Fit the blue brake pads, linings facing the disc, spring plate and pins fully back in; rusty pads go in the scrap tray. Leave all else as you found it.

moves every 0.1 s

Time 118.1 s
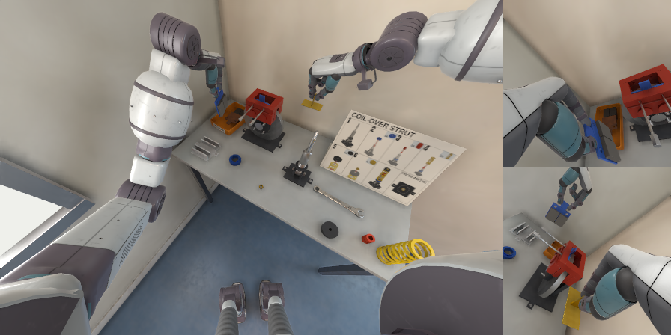C558 R556595388504596526422486561000t522548653i525566656m509555583e653509285 L466594399499599514477513404009t521463653i524423655m509444579e415623298

L524482507509529501500
L524486507510529501500
L524488508511529502500
L524491508511529503500
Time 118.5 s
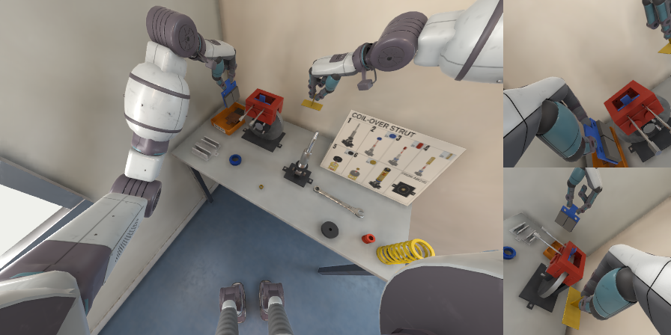C558 R556594388504596527422487561000t522548653i525566656m509555583e654509285 L476589403503596527441523423009t521463653i524423655m509444579e413619301

L524493507511528503500
L523494507512528503500
L523494507512528503500
L522495507512528504500
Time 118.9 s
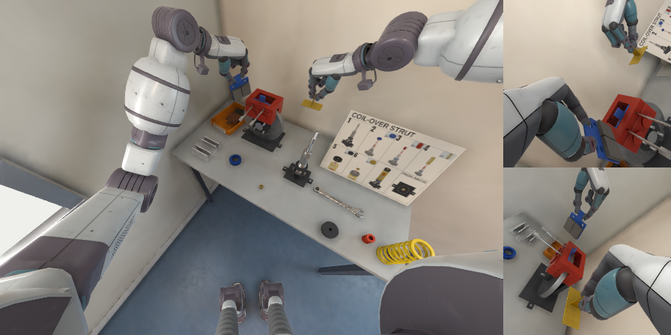C558 R556594388504596527422487561000t522548653i525566656m509555583e654509285 L486586406510591539415528456009t521463653i524423655m509444579e411616303

L523496507512528504500
L523495508512528504500e507488513
L523496508512529504500e510487515
L522495508512528504500
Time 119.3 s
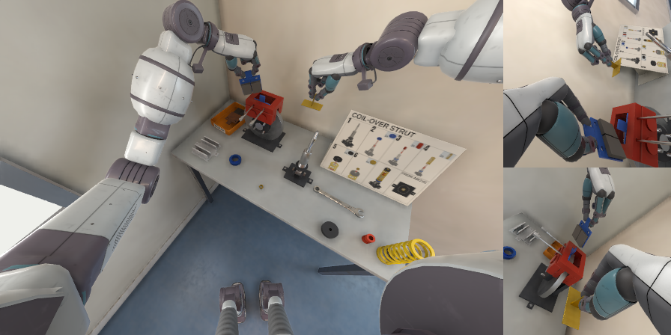C558 R556594388504596526422487561000t522548653i525566656m509555583e654509285 L496584409521585548403526497009t521463653i524423655m509444579e413611309

L522497508512528504500
L523498508512527505500
L524503508512526506500
L525510508513524506500e509481515
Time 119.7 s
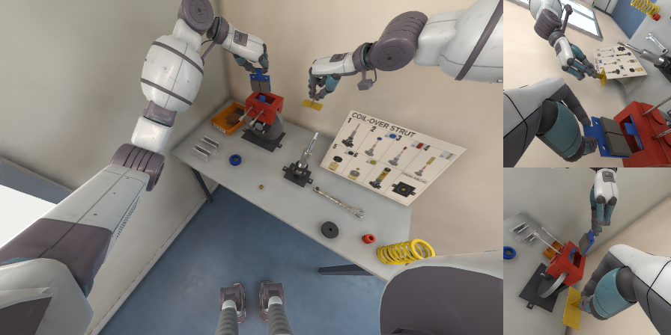C558 R556594388504596527422487561000t522548653i525566656m509555583e654509285 L504584413532579552407518531009t521464653i524423655m509444579e418603315

L523514507512519506500e502483512
L517514506510512505500e501489507
L509509503506507503500
L504503501
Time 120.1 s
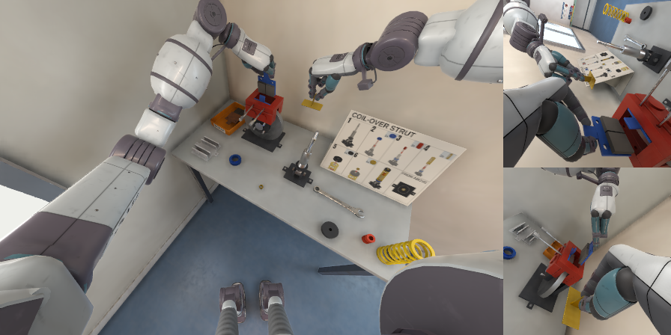C558 R556594388504596527422487561000t522548653i525566656m509555583e654509284 L512589415538575555414506551009t521464653i524423655m509444579e419599319

hold
hold
hold
L501503499
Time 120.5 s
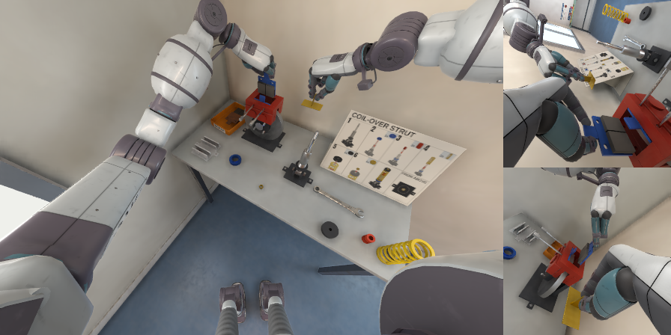C558 R556594388504596526422487561000t522548653i525566656m509555583e654509285 L512589415538574555415505552009t521464653i524423655m509444579e420599319

L502507498
L502510498
L501509499500499500500
L500509500
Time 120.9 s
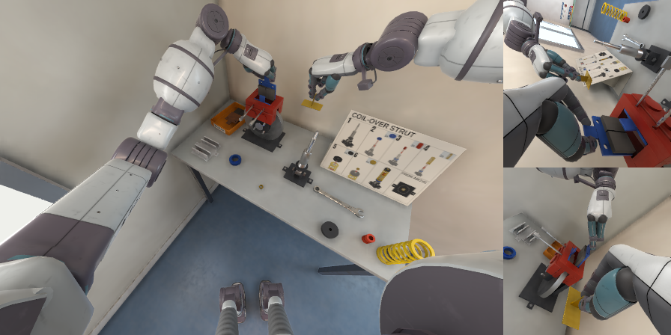C558 R556594388504596526422486561000t522548653i525566656m509555583e654509284 L513593415538574555414505551009t521464653i524423655m509444579e420601318

L500509500
L500509501t505478493
L501511502
hold
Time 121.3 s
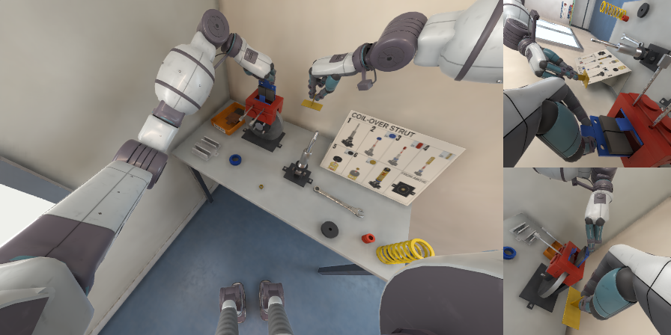C558 R556594388504596527422486561000t522548653i525566656m509555583e654509285 L513595416538574556414505551009t520463653i524423655m509444579e420602317

hold
hold
hold
L499508499499499499500t506475492i504525491
L498512499499498498500t507474491
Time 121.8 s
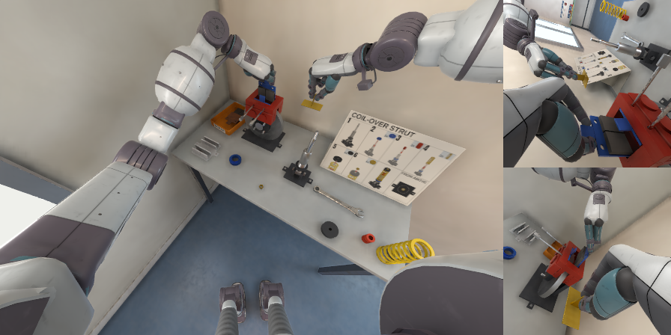C558 R556594388504596527422486561000t522548653i525566656m509555583e654509285 L513596415538574556414506551009t520463653i524423655m509444579e420603317

L499518500i504526490
L502522504
L506528509
L508531512
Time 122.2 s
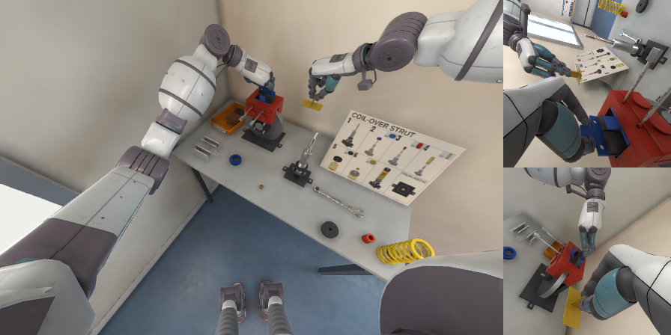C558 R557594388504596527422487561000t522548653i525566656m509555583e654509285 L513604417538574556413507549009t520463652i523423654m509444579e420606315

L508530511
L507528508
L504523504
L501518501
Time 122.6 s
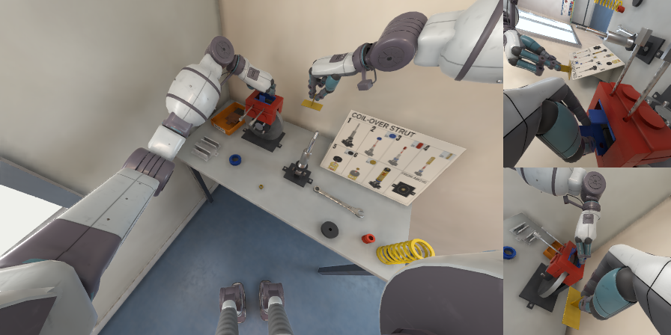C558 R556594388504596526422487561000t522548653i525566656m509555583e654509285 L515612420538574556413507549009t520463652i523423654m509444579e423608314

L500512499
hold
L501507500t509474492
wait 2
L501509500
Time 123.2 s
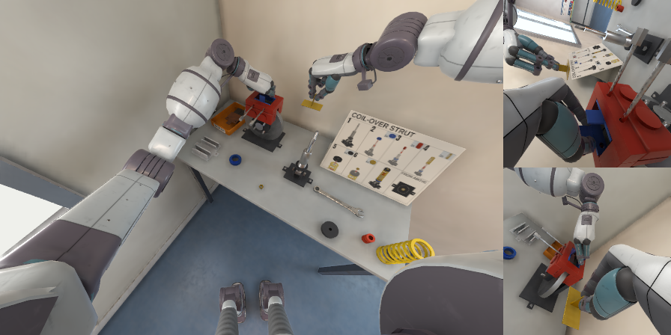C558 R556594388504596527422486561000t522548653i525566656m509555583e654509285 L515613420538573556413507549009t519463652i523423654m509444579e423608314

L501511500
hold
Lt505474492i505526490
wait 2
L501505501t503486497i502513496
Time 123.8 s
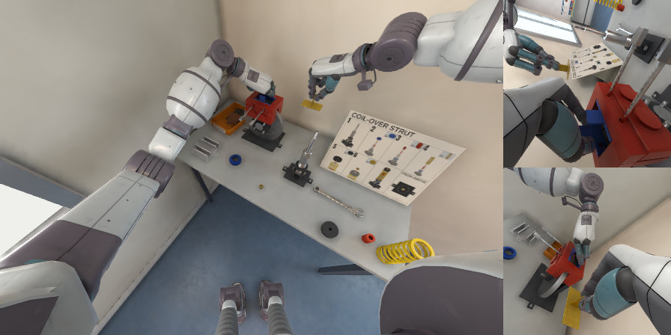C558 R556594388504596527422486561000t522548653i525566656m509555583e654509285 L515613420538573557413508549009t519463652i524423654m509444579e423609314

L501500501t501500500i499500500
L501499501t500501500i500499500
L501498501
L500494500t500500499i500500499
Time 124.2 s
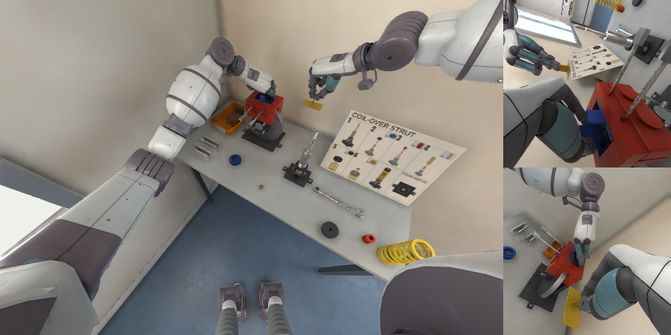C558 R556594388504596527422486561000t522548653i525566656m509555583e654509284 L515612420538574556413507549012t519465653i523421655m509444579e424608314

L500487499t500501500i500499500
L499481498498497499500t500501500
L500480499496493499500t500501500i499499500
L500486500493489498500e493496501
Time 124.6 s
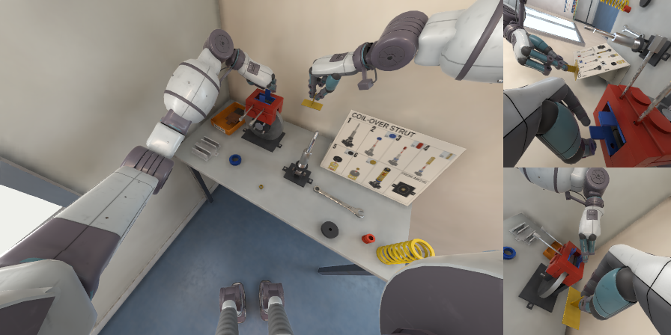C558 R556594388504596527422486561000t522548653i525566656m509555583e654509285 L515606419536575555411509545014t519466653i523420655m509444579e423606315

L501492500492485496500t501500500i499498500m500501506e485494500
L500498500491483496500t502500500i500498500m500500507e485498497
L500499500491483495500t502500501m500500507
L501500500490483495500m500500503
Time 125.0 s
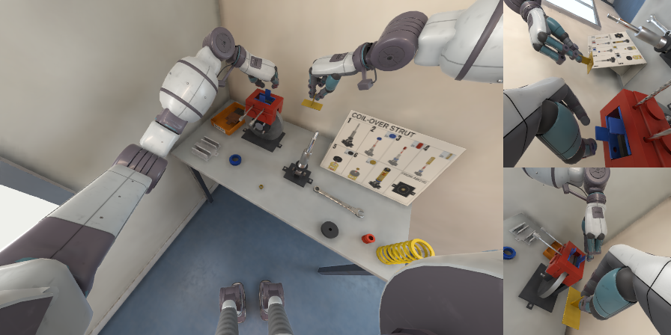C558 R556594388504596527422486561000t522548653i525566656m509555583e654509285 L515604420528580553404518523015t520467653i523418655m509445585e419605315

L502499501490483495500m500500503
L502498501491483496500t501500500
L502499501491483496500m499500503
L501500501490483496500m499500503
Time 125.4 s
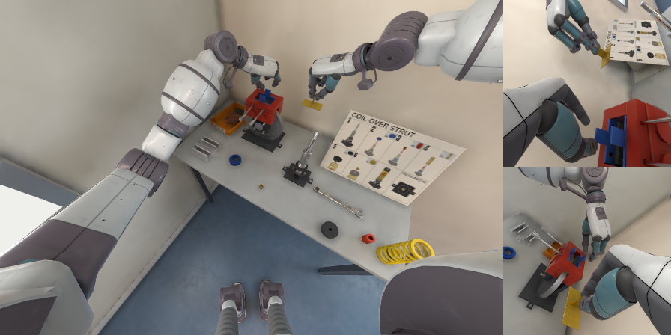C558 R556594388504596527422486561000t522548653i525566656m509555583e654509285 L515603420521585548403525497015t521467653i523418655m509445588e419608313

L501499501490482496500
L500499501491482496500m500500503
L500499501491483496500e498500500
L500499501491483496500m500500502e492494503
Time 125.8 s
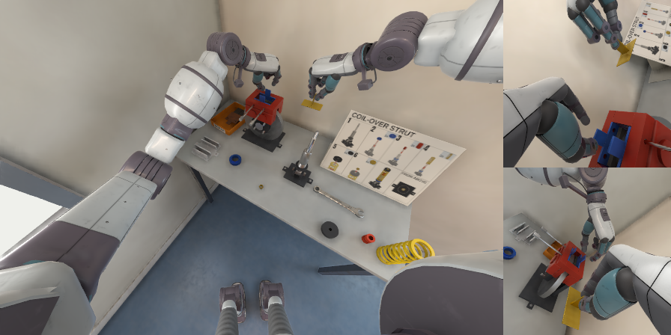C558 R556594388504596527422486561000t522548653i525566656m509555583e654509285 L515603420516590541408529473015t521467653i523418655m508445591e421609313

L500499501491483496500
L500500501491483496500
L501500501490483496500e502497502
L501499502490482496500e496491505
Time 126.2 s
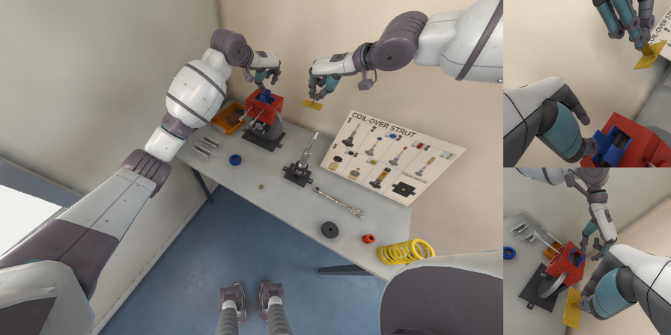C558 R556594388504596527422487561000t522548653i525566656m509555583e654509284 L515603420512594531421528446015t521467653i523418655m508445592e421607314

L500498502491482496500
L500500501491483496500e503495504
L501499501491483496500e499490506
L500498502491483496500
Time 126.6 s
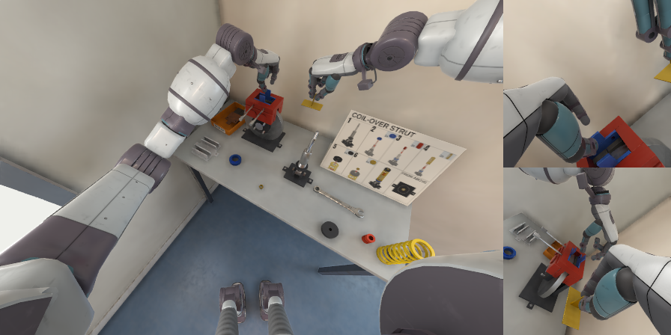C558 R556594388504596527422486561000t522548653i525566656m509555583e654509285 L515602420512597521438524425015t521467653i523418655m508445592e420604316

L500500502490483496500
L500501501490483496500
L500499502491483497500e511497505
L500500501493486497500
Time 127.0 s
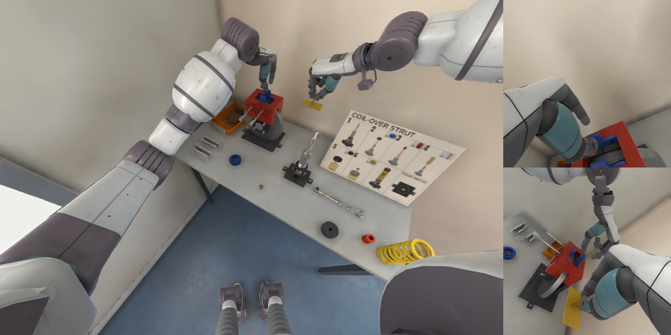C558 R556594388504596527422486561000t522548653i525566656m509555583e654509285 L515602420514598512457517411015t521467653i523418655m508445592e424603317

L499499501495490498500
L499500500497495499500
hold
hold
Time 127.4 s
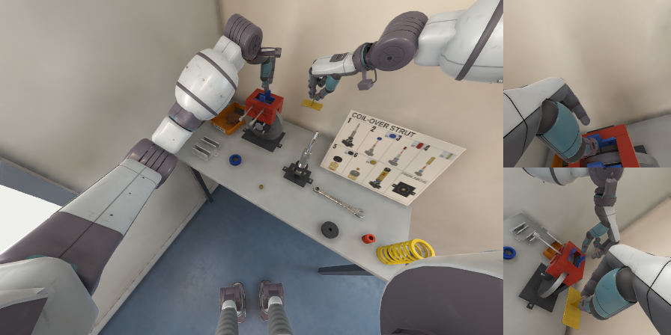C558 R556594388504596527422486561000t522548653i525566656m509555583e654509284 L515602420515599507468512406015t521467653i523418655m508445592e426603318

L500502500t500498500
L500503500t500495500i500504500
hold
Lt500496500i500504500
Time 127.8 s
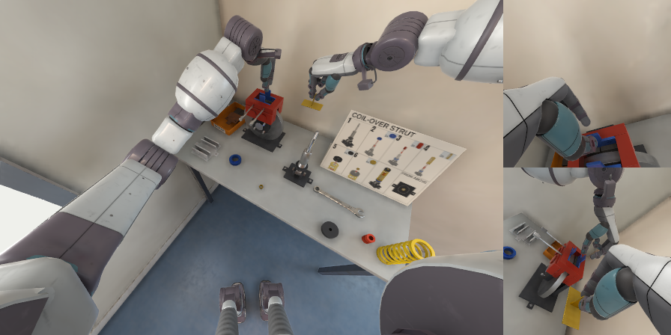C558 R556594388504596527422486561000t522548653i525566656m509555583e654509284 L515603420515599507468512406009t522462653i523421655m508445592e426603318

Lt500496500i500504500
Lt500496500i501504500
Lt500496500i501504500
Lt500496500i501504500
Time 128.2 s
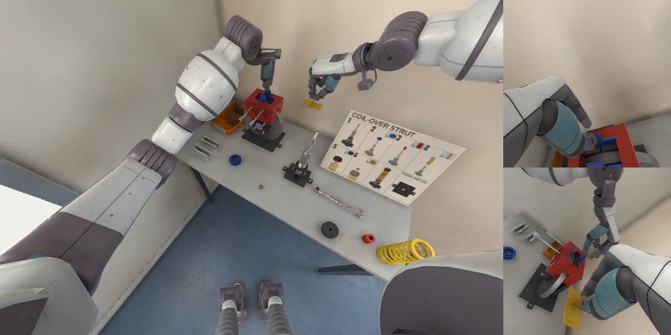C558 R556594388504596527422486561000t522548653i525566656m509555583e654509285 L515603420515599507468512406003t522458653i524425655m508445592e426603318

Lt500496500i500504500
Lt500496500i500504500
Lt500496500i500504500
L500501500t499496500i500504500
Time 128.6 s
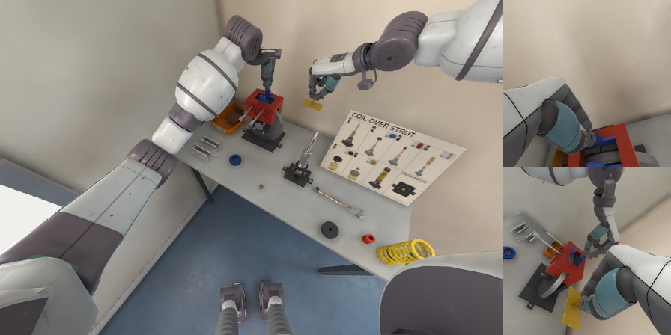C558 R556594388504596527422486561000t522548653i525566656m509555583e654509284 L515603420515599507468512406000t522454653i524429655m508445592e426603318

L500503500t499496500i500504500
L500505500t500496500i501505500
L500506500t501496499i501504499m500501500
L500507500t502485494i503515494m500501498
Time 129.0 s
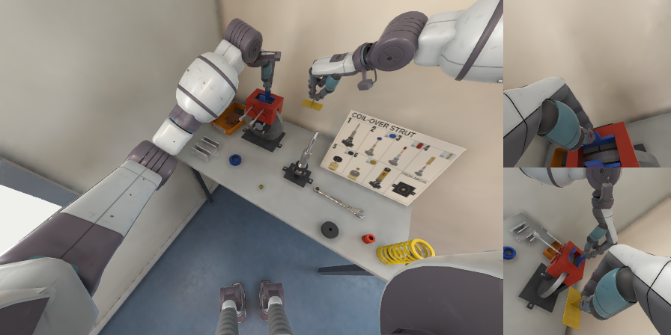C558 R556594388504596527422486561000t522548653i525566656m509555583e654509284 L515605420515599507468512406000t522450653i525434655m508446592e426604317

L500508500t502479492i503520492m500500496
L500508500t501488496i502512496m500500496
L500508500t501495499i501506499m500500496
L500509500m500500496
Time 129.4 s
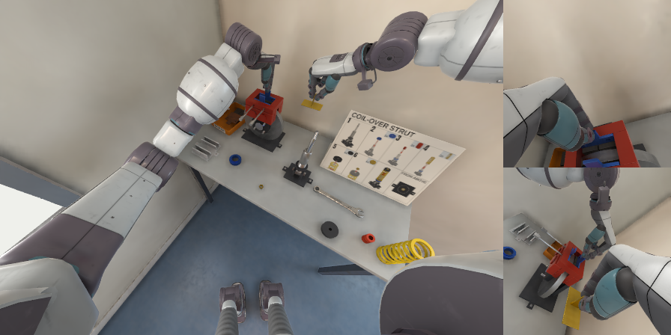C558 R556594388504596527422486561000t522548653i525566656m509555583e654509285 L515606421515599508468512406000t521449653i525435655m508446587e426605317

L500509500i501506498
Lm501500500
Lm500500502
hold
Lm500500502
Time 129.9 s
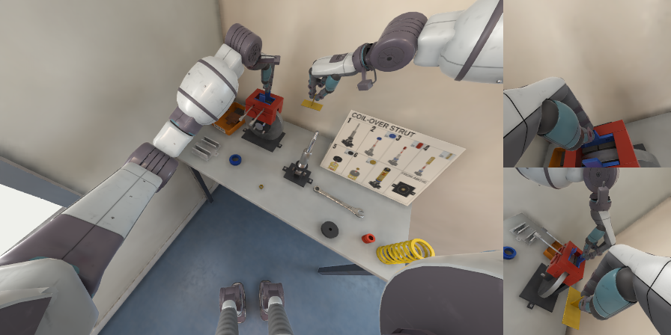C558 R556594388504596527422486561000t522548653i525566656m509555583e654509285 L515606421515598508468513406000t521449653i525434655m508446587e426605317

L500505500t500498499i500503499m500500501
L500501500t500501500i500501500m500500499
R497500503 L500500500i500499500
R492499506 L500500500
R481499512 L500497500t500501500i500499500
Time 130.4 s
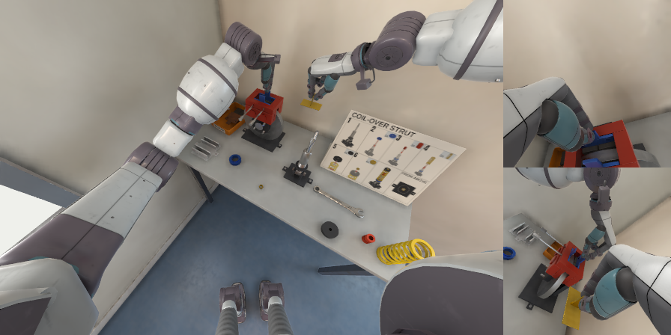C558 R556594389504596526422486561000t522548653i525566656m509555583e652509286 L515606420515599508468512406000t520450653i525434655m508445587e426605317

R469500519e478490530 L499491501t500502500i500499500
R458500525e469490540 L493482505t501505500i500495500m500500501
R452501529e463490544 L481475512t501508500i499492499m500500503
R450501531e460491544 L470471519t501511500i498489500m500500505
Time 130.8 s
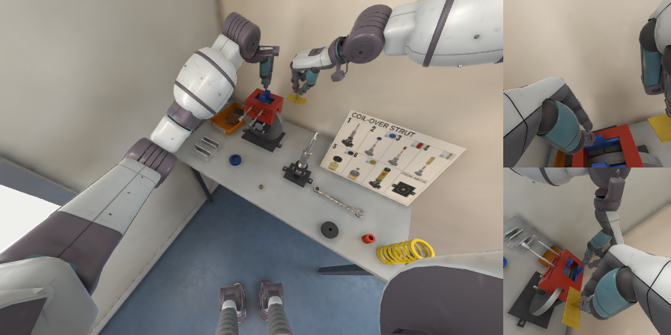C558 R540594398504596526422487562000t522548653i525566656m509555583e641504300 L512600422515599508468512406000t521454653i525429655m508446588e425601319

R450501531e458495542 L462469523t500512500i498488500e492490506
R451500530 L460467525t500512500i498488500e485473510
R455499528 L460467525t500511500i499490500m500500502
R463499523 L460467525
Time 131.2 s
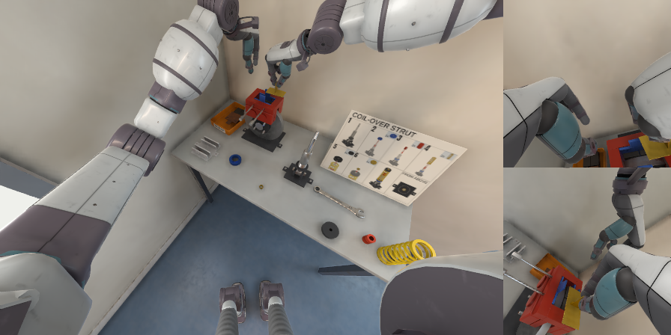C558 R521594410505596526422487562000t522548653i525566656m509555583e623501316 L497586432515599508468512406018t521469653i523415655m508446592e419591323

R474503515 L463475522
R487501509 L470477519
R496499504 L480481513
L490491507
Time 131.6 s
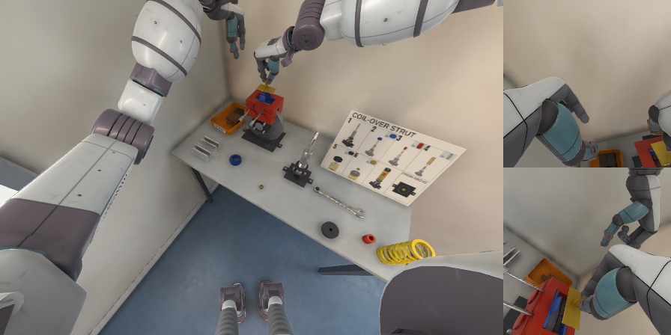C558 R514595414505596526422487562000t522548653i525566656m509555583e616501321 L484577439515599507468512406023t521472653i523412655m509446593e416583326

hold
hold
hold
L499501500
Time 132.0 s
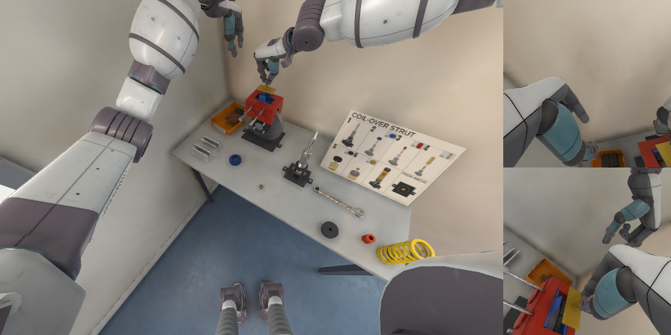C558 R514595414504596527422487561000t522548653i525566656m509555583e616502321 L483577440515599507468512406023t521472653i523412655m509446593e416582326

hold
hold
R500502499503501499500
R499505498507501497500
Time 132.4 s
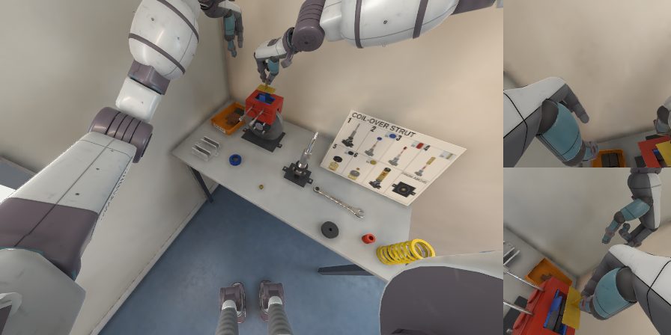C558 R514595414505596528423486562000t522548653i525566656m509555583e617502321 L483577440515599507468512406023t521472653i523412655m509446593e416582326

R497509497510502495500
R496510497512502495500
R495511497
R497512497502500500500
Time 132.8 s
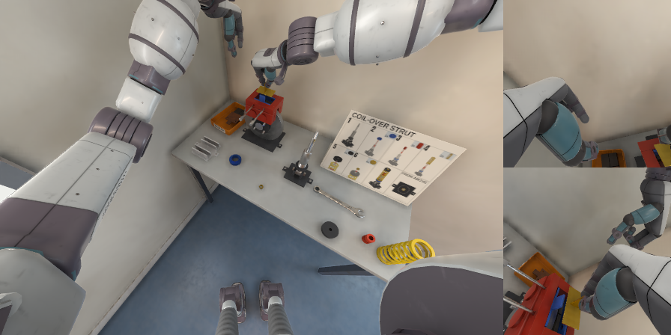C558 R513599413511591540423483561000t522548653i525566656m509555583e619510322 L483577440515599507468512406023t521472653i523412655m508446593e416582326

R500514502494500504500
R503518505490500506500
R504519507490500506500
R503520505493500505500
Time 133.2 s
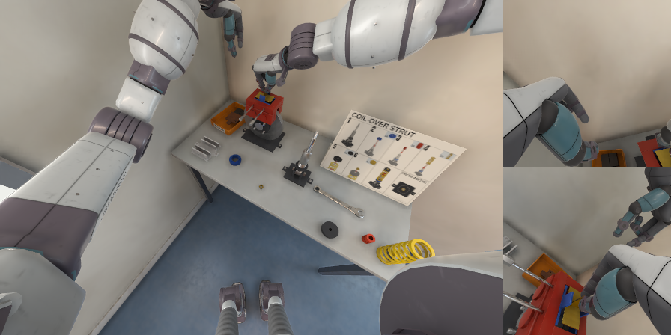C558 R513605414505595530424484563000t522548653i525566656m509555583e617510324 L483577440515599507468512406023t521472653i523412655m509446593e416582326

R502518502
R501514500
R500507500
R500502500
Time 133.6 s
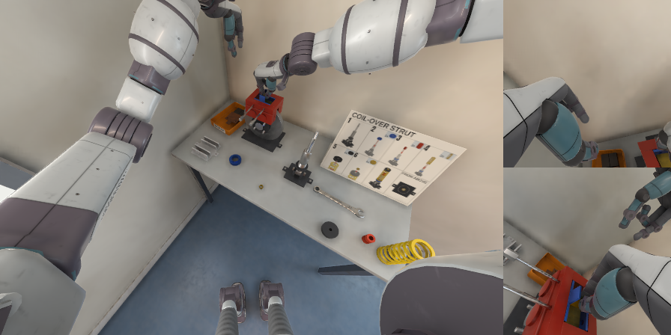C558 R513611415503596527424484564000t522548653i525566656m509555583e616513325 L483577440515599507468512406023t521472653i523412655m509446593e416582326

hold
hold
hold
R500500500501500499500t501503499i500497499
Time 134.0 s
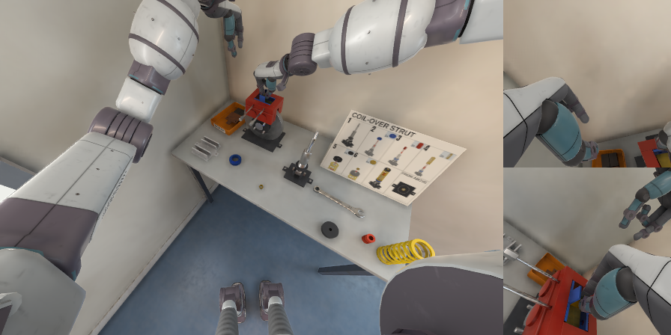C558 R513611415503596528424484564000t522548653i525566656m509555583e616513325 L483577440515599507468512406023t521472653i523412655m509446593e416582326

R500500500502500498500t500499500i500501500
R500500499503500498500
R500500499503500498500
R500497499503500498500t500500499i499503501
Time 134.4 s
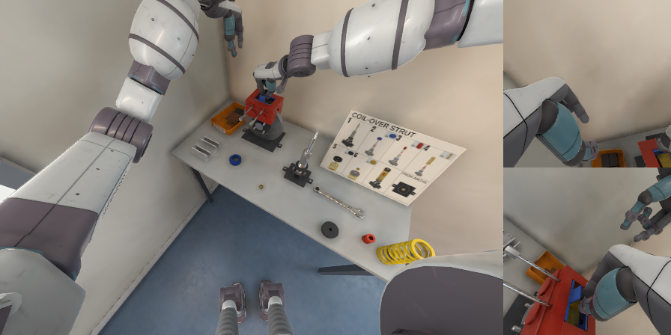C558 R513611415506595531424484563000t521545654i526565655m509555583e617514325 L483577440515599507468512406023t521472653i523412655m509446593e416582326

R499493500503500498500i499504501
R499486500505500497500t500496499i499509500m500500501
R499482499506500497500t500492500i498515499m500499505
R499484498506500497500t500491500i498513499m500500507
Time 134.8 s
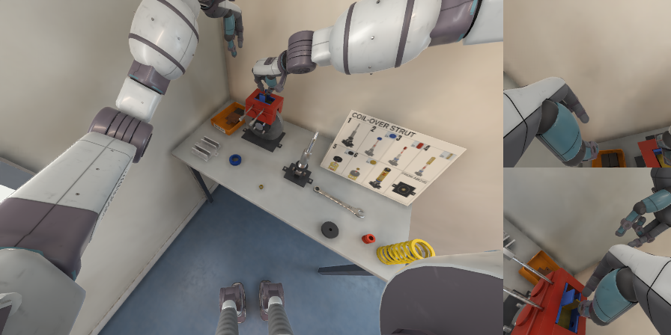C558 R513606415509593537423483562001t521542653i524572655m509555584e618513324 L483577440515599507468512406023t521472653i523412655m509446593e416582326

R499489498504500497500t500496500i499506499m500500507
Rm500500503
R500498501t500502500i500497500m500500503
hold
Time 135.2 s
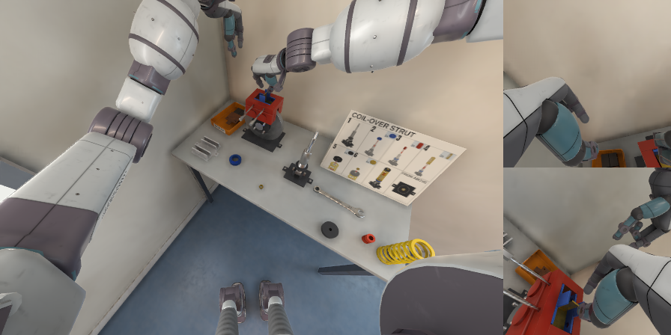C558 R513603415511591540423483561008t521538653i523578655m509554591e618512323 L483577440515599507468512406023t521472653i523412655m509446593e416582326

hold
hold
R498500494t500502500i500497500
R495501488499500499500t500504500i501495500e501503500
R490503477499499497500i501495500
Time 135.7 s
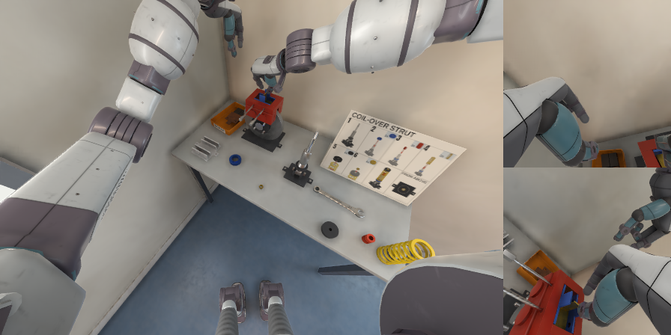C558 R512603413511591540423483561004t521540653i524575655m509554592e619513323 L483577440515599507468512406023t521472653i523412655m509446593e416582326

R487504468498499496500t500504500i501495500
R483505459498498495500t500504500i500495500
R481505454498498495500t500504500i500495500
R480505451497498494500t500504500i501495500
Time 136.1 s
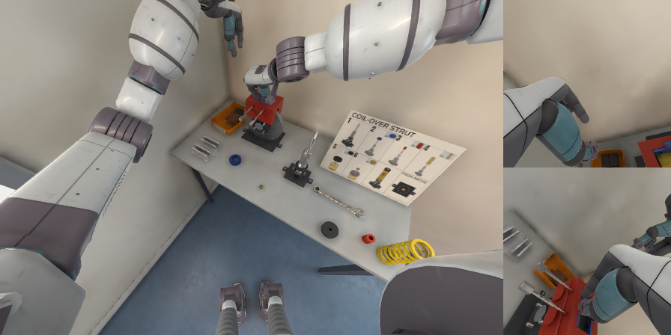C558 R507605397516591538421489560000t522545653i524569655m509554592e617511324 L483577440515599507468512406023t521472653i523412655m509446593e416582326

R480506451497499494500t500504500i501496500e486493507
R480507452497499494500t500504500e482495509
R481512454497499494500t500504500e481498511
R485520466498499496500t500502499i500496499e484504511
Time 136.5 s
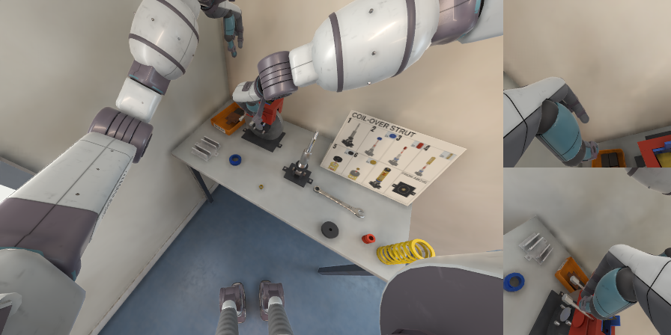C558 R499608378523591535419497559000t522549653i525566656m509554592e611509327 L483576440515599507468512406023t521472653i523412655m508446593e416582326

R490529478t500506498i501491497m500500498e485517512
R496527492499500499500t500503499i500494499m500499496e492518509
R500518498
R501507502m500500496
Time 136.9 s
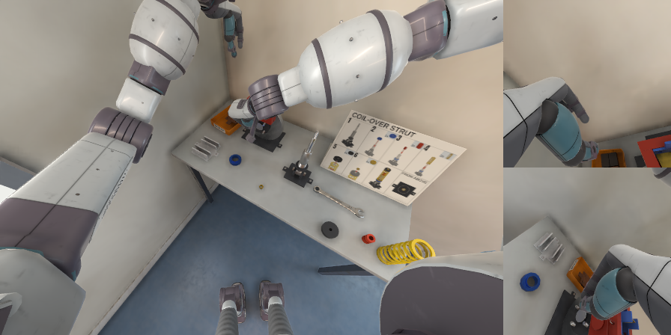C558 R497617372525591534419500558000t521548653i525565655m509554590e607515331 L483577440515599507468512406023t521472653i523412655m509446593e416582326

Ri500497499
hold
Rt500503499i500499500
Rm500500502
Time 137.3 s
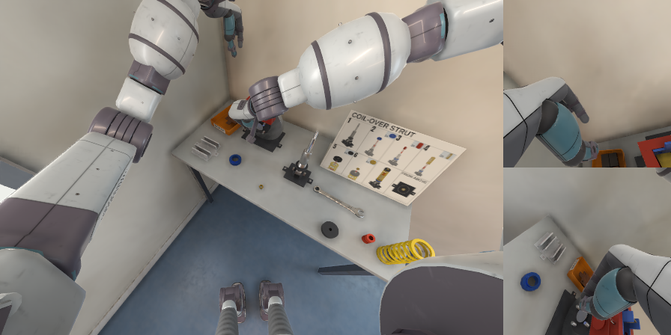C558 R497618372525591534419500558000t521548654i525564655m509554587e607515331 L483576440515599507468512406023t521472653i523412655m509446593e416582326

R501500501t500504499m500500503
R502499504t501504499i501497499m500500501
R504499507m500500499
R506499512m500500497
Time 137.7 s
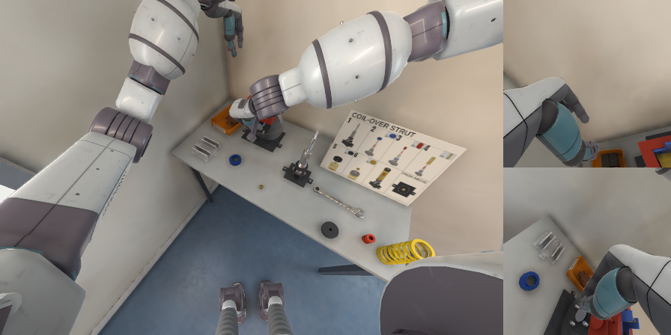C558 R497618374525591534419500558000t521549653i525565655m509554588e608515330 L483577440515599507468512406023t521472653i523412655m509446593e416582326

R509500516t500504499
R514500523t500507498i501492498
R519500530t500514496i501488496m500500498
R519502531t501517494i502485494m500500496
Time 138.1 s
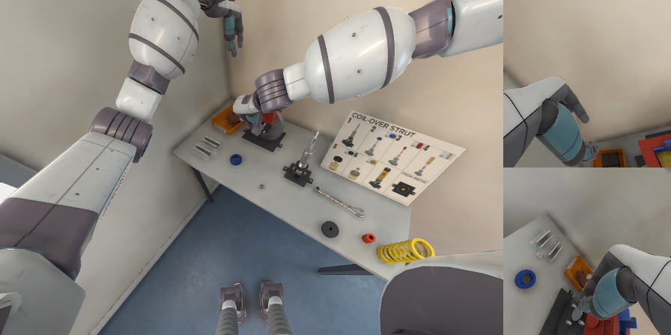C558 R500617379524591534418500558000t522547654i527563655m509554586e611514330 L483576440515599508468512406023t521472653i523412655m509446593e417582327

R517503527
Rm500500496
Rm500501497
Rm500501497
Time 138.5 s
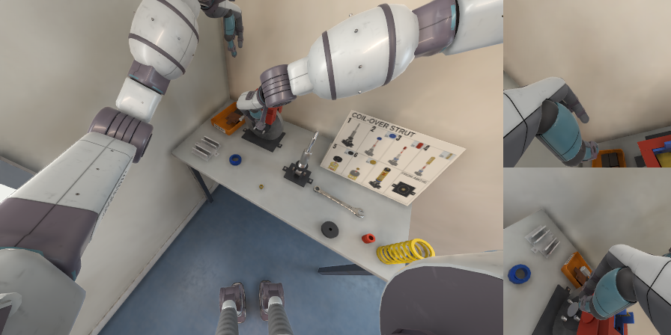C558 R503618383524591533418500558000t523548654i529563655m509555581e611513329 L483576440515599507468512406023t521472653i523412655m509446593e416582327

hold
hold
R507501512
R509501515
